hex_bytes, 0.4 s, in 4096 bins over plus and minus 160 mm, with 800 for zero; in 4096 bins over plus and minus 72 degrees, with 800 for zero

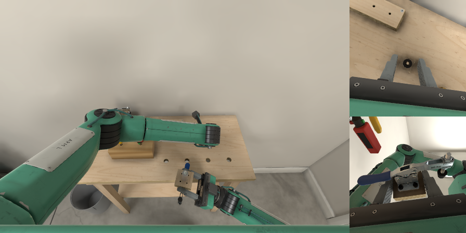R 29 595 210, -84 -50 21, -24 -1 -97, 56. L 98 708 472, -17 82 55, 96 1 29, 40. Base. Head 0 50. Camera 732, 0 77 64, 100 0 0

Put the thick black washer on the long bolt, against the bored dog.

80080080080080080095D8007FE8057FD7FB7FDFF8800800800800800
